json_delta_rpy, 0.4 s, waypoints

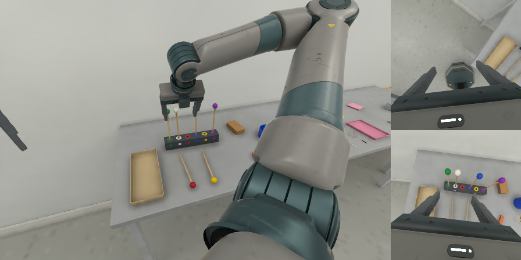R 453 -486 249, 37 -34 -86, -67 -75 0, 100. L 602 -12 321, 0 0 -100, 0 -100 0, 128. Camera 104 -74 581, 45 -66 -60, -83 -56 0

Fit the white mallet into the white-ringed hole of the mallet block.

{"done": true}
